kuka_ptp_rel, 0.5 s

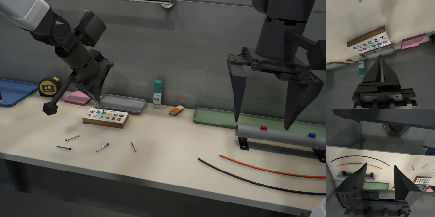R joints 8 0 102 79 89 8, 283 -260 199, -1 2 -100, 0 100 2, 75. L joints 25 24 110 5 101 4, 496 125 70, 66 -11 -75, 27 96 10, 4. Camera -55 -148 382, 86 12 -49, 18 -98 7

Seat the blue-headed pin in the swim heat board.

L: PTP_REL {A1 0.00, A2 0.40, A3 0.57, A4 -1.49, A5 0.03, A6 -2.00}
L: GRIP(0.0)
